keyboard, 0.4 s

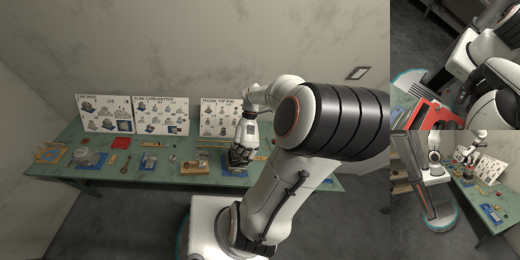R 254 596 360, -4 100 4, -9 4 -100, 17, tips 24 39 154, 24 94 156, 9 62 105, -14 57 94, -30 55 84. Base. Head 3 49. Camera 1634, 0 76 65, 100 0 0

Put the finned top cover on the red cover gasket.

> r32
